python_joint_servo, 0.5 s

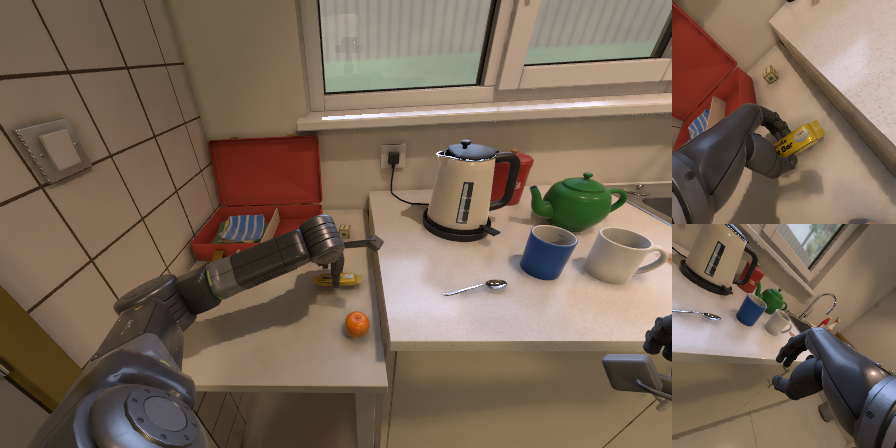R joints 94 40 -82 131 33 -89 83, 486 -80 1022, 42 5 -91, 90 10 42, 20, tips 15 29 124, 23 64 125, 6 65 125, -10 40 66, -21 39 60. L joints 33 65 -24 113 36 -91 68, 469 435 870, 0 1 -100, -76 -65 -1, 29, tips 16 -24 124, 23 -68 125, 6 -68 125, -10 -41 57, -22 -41 52. Torso joints 244. Base. Head 43 28. Camera 103 63 1354, 60 60 -53, 67 -74 -6
right.servo_j([1.648, 0.693, -1.429, 2.289, 0.578, -1.548, 1.443])
right.gripper.move(0.020)
right.move_thumb(0.015, 0.029, 0.124)
right.move_index(0.023, 0.064, 0.125)
right.move_middle(0.006, 0.065, 0.125)
right.move_ring(-0.010, 0.040, 0.066)
right.move_little(-0.021, 0.039, 0.060)
left.servo_j([0.571, 1.136, -0.427, 1.980, 0.625, -1.588, 1.191])
left.gripper.move(0.029)
left.move_thumb(0.016, -0.024, 0.124)
left.move_index(0.023, -0.068, 0.125)
left.move_middle(0.006, -0.068, 0.125)
left.move_ring(-0.010, -0.041, 0.057)
left.move_little(-0.022, -0.041, 0.052)
torso.move(0.244)
base.move(0.000, 0.000, 0.000)
head.move(0.744, 0.496)

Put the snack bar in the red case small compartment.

right.move_middle(0.006, 0.064, 0.125)
right.move_little(-0.021, 0.040, 0.060)
left.servo_j([0.672, 1.176, -0.369, 1.962, 0.725, -1.665, 1.101])
left.gripper.move(0.014)
left.move_thumb(0.016, -0.035, 0.122)
left.move_index(0.023, -0.063, 0.124)
left.move_middle(0.006, -0.061, 0.123)
left.move_ring(-0.010, -0.042, 0.057)
left.move_little(-0.022, -0.042, 0.051)
head.move(0.743, 0.497)
